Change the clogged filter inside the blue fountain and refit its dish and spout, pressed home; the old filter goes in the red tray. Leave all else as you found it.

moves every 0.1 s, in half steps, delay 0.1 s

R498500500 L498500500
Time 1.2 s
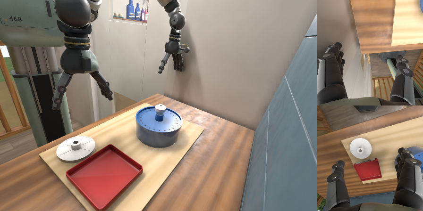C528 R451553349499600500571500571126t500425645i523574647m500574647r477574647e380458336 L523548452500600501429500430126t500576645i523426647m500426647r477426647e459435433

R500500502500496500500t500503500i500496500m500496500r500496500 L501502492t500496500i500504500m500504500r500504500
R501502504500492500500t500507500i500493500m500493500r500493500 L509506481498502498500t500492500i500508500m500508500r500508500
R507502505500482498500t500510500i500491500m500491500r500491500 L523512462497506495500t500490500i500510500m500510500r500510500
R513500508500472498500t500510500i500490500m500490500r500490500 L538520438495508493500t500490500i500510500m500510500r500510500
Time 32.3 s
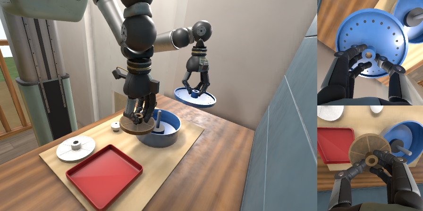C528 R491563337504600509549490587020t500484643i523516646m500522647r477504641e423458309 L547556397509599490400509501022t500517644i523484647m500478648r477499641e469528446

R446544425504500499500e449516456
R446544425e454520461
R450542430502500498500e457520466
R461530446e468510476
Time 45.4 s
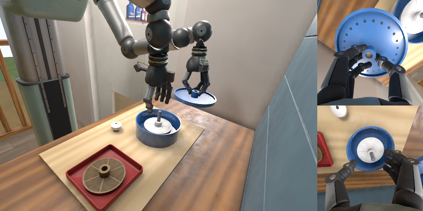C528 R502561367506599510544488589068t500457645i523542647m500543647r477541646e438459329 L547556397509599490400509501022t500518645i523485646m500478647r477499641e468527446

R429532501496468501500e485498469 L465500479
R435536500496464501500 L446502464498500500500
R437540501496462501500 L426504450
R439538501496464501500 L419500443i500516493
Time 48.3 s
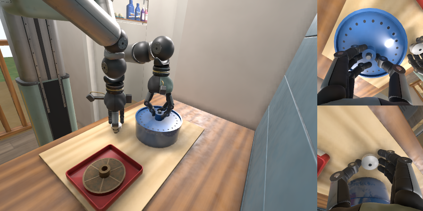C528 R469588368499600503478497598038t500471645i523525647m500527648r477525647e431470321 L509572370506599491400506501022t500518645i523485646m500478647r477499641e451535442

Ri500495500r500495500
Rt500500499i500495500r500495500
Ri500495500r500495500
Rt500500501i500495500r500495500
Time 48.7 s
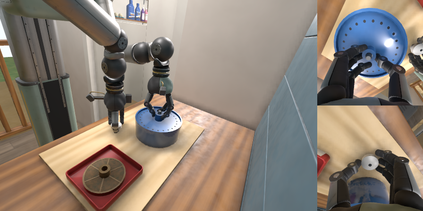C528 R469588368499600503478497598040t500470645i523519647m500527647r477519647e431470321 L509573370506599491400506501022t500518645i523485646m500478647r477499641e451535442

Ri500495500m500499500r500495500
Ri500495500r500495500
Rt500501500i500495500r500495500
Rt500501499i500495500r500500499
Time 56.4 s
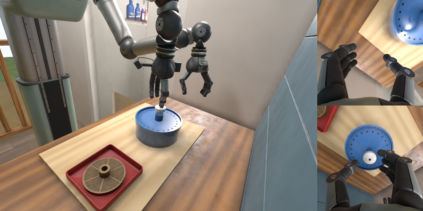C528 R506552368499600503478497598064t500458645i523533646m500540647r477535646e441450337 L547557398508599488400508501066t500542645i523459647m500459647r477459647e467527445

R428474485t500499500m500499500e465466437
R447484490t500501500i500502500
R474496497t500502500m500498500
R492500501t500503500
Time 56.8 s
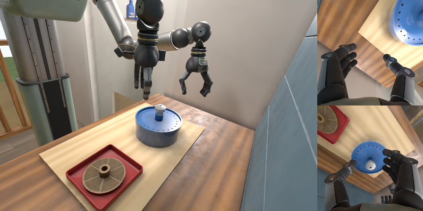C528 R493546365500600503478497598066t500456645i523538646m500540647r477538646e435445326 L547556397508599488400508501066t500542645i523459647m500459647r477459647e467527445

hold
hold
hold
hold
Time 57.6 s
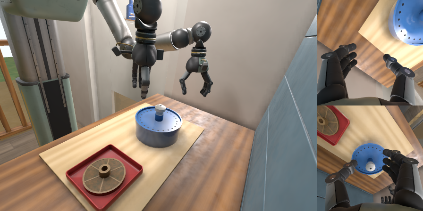C528 R493547365499600503478496598063t500459645i523539646m500539647r477538646e435445326 L547557397508599488400508501066t500542645i523459647m500459647r477459647e467528445

hold
hold
hold
hold
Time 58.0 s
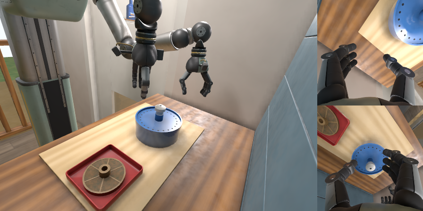C528 R493547365499600503478496598063t500459645i523539646m500539647r477538646e435445326 L547557397508599488400508501066t500542645i523459647m500459647r477459647e467528445

done
